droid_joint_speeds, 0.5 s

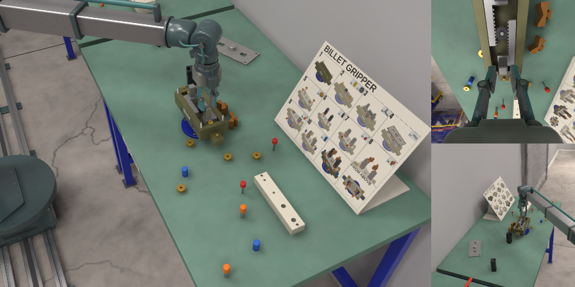R joints 44 93 223 235 0 -93 -133, 707 -641 141, 0 0 -100, 100 -2 0, 25. Torso joints 678. Base. Camera 265 -1537 1027, 32 61 -73, 89 -46 0

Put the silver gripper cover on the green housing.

[-0.20, 0.02, -0.005, -0.005, 0.00, -0.01, 0.33, 0.70, 0.000, 0.000, 0.000, 0.000]
